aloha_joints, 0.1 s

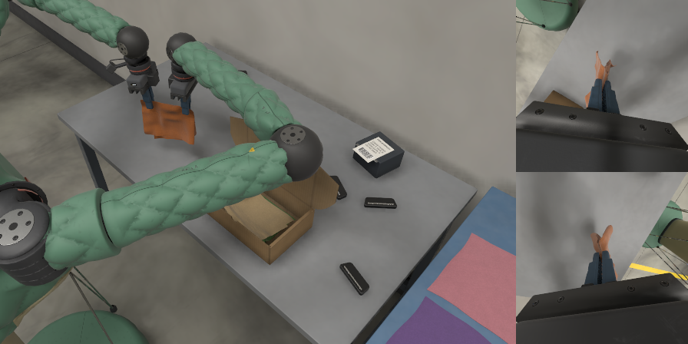R joints 100 32 -92 114 101 -86 -38, 654 9 223, -3 6 -100, -87 -49 0, 4. L joints 113 45 -106 128 102 -77 19, 595 113 222, 3 -6 -100, 87 50 -1, 4. Torso joints 624. Base. Camera 25 -889 1052, 51 48 -72, 69 -72 1
[1.981, 0.792, -1.852, 2.228, 1.781, -1.345, 0.329, 0.03, 1.751, 0.550, -1.614, 1.984, 1.766, -1.502, -0.657, 0.03, 0.624, 0.000, 0.000, 0.000]

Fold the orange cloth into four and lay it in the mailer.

[1.981, 0.792, -1.852, 2.227, 1.781, -1.345, 0.327, 0.00, 1.751, 0.551, -1.614, 1.985, 1.765, -1.502, -0.657, 0.05, 0.624, 0.000, 0.000, 0.000]
